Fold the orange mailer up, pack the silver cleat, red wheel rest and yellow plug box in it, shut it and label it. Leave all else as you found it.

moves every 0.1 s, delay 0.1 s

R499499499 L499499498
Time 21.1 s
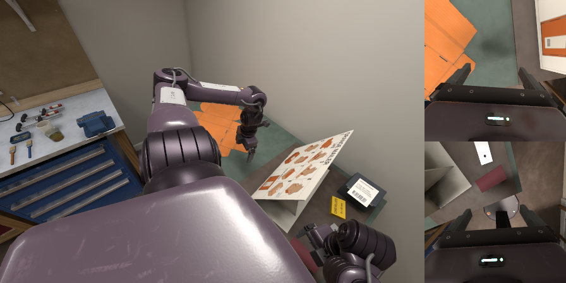C548 R575644267500600500530500405110e534622193 L539655373500600500530500405110e471562358 E573549

B496503503
L498499499 B488512509
B477523516
B467532523
B462535526
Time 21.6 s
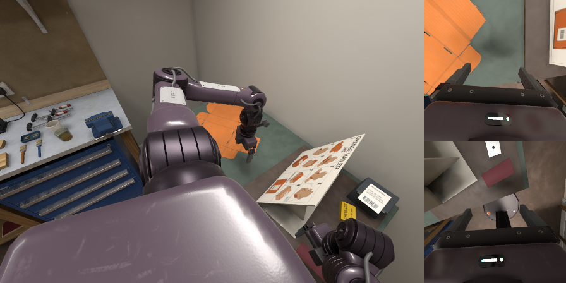C548 R573644268499600500530500405110e533622193 L537655373499600500530500405110e471561358 E573549

B463534526
B469529522
B479520515
B491509506
B500503501
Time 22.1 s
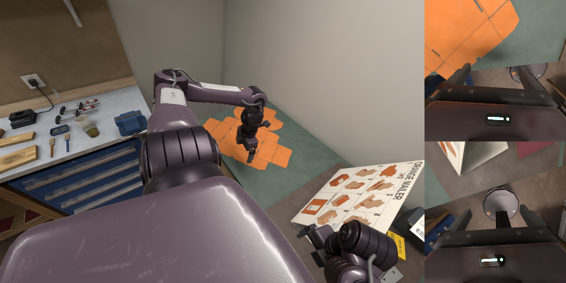C549 R577644266501600499530499405110e538622191 L541656371501600500530499405110e476562356 E573549

B502505501
B501512503
R495499504 B501519505
B500525507
B500530508
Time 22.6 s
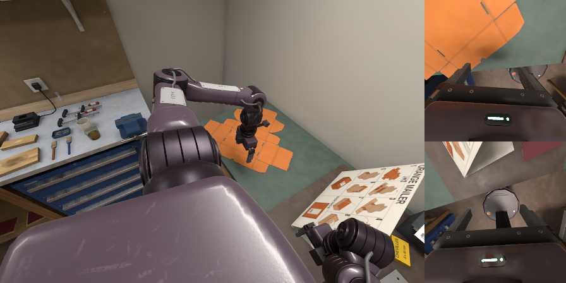C548 R574644268500600500530500405110e533622193 L538655373500600500530500405110e471562358 E573549

B500534509
B501538510
B501541511
B501544512
B501548513
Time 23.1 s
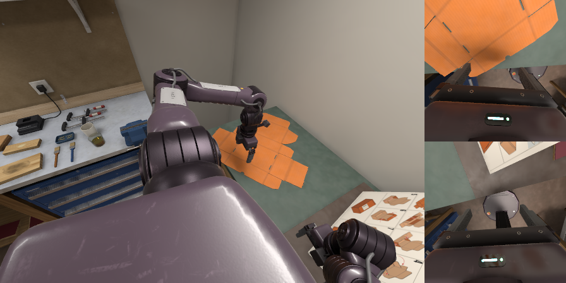C548 R575644267500600500530500405110e534622191 L539656373500600500530500405110e472562356 E573549

B501551513
B501553514
B501554514
L499498498 B501554514
B501554515
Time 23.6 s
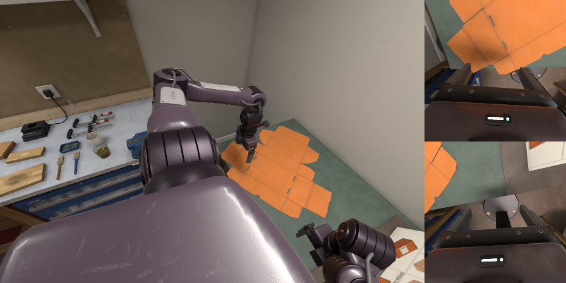C548 R575644267500600500530500405110e535622190 L539656373500600500530500405110e473562355 E573549

B501554515
B501554514
B501552514
B501550513
B501547512
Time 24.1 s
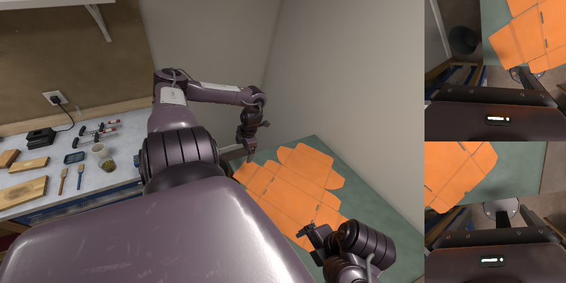C548 R575644267500600500530500405110e534622192 L539656372500600500530500405110e471562357 E573549

B501544512
B501540511
B501537510
B501532508
B500527507
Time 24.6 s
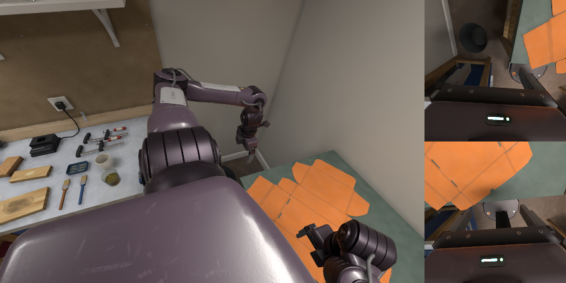C548 R575644267500600500530500405110e534622190 L539655372500600500530500405110e472562355 E573549

B500522506
B501517505
B501512503
B500506502
hold
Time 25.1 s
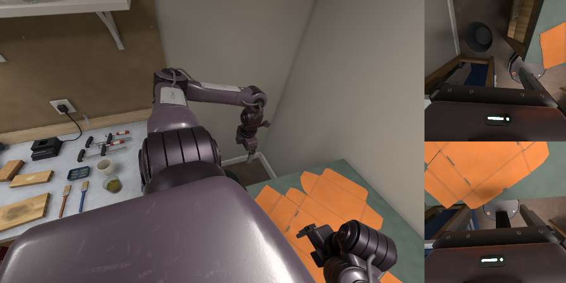C548 R575644266500600500530500405110e534622192 L539655372500600500530500405110e472562357 E573549

hold
hold
hold
hold
E498500
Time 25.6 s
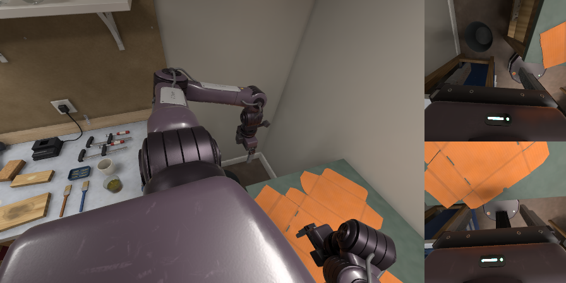C548 R575644267500600500530500405110e534622193 L539655373500600500530500405110e471562358 E573549

E486501
E463503
E433506
E402508
E376510
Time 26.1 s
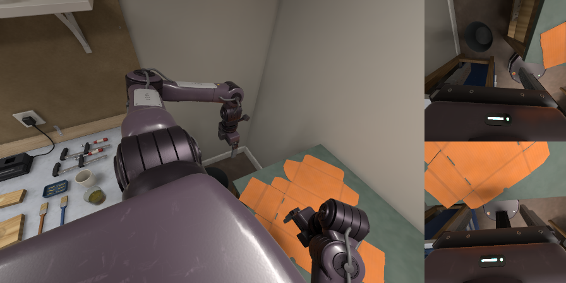C550 R564644284500600500552500415110e542622202 L503655377500600500552500415110e442561347 E559550

E356512
E345513
E342513
E347512
E361511
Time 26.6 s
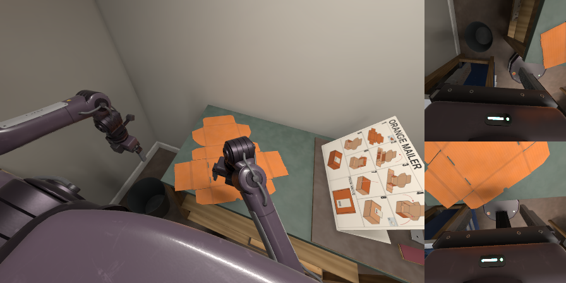C553 R513643313500600500596500473110e552621238 L405654341500600500596500472110e380560276 E516553

E383510
E412508
E445505
hold
hold
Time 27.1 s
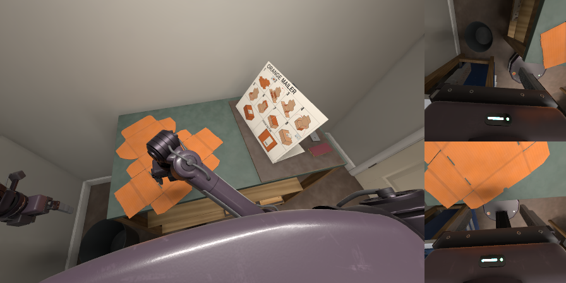C556 R470642307500600500596500527110e542620264 L363653275500600500596500526110e376560207 E485556

hold
hold
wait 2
R507505520503497502460 L514507514505494503460
R511510541505494503460 L526516530510489506460
R513512549506493504460 L530520536511487507460
